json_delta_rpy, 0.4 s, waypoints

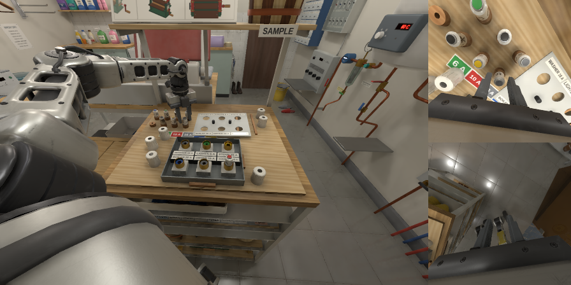R 405 -276 145, 0 0 -100, -24 -97 0, 32. L 462 492 55, 0 0 -100, 93 -37 0, 35. Base. Head 38 41. Camera 107 52 398, 59 46 -66, 61 -79 0

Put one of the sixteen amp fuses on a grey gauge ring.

{"right": {"position": {"x": 0.0, "y": -0.1, "z": 0.0}}, "left": {"position": {"x": 0.2, "y": 0.2, "z": -1.9}, "grip": 0.00}}
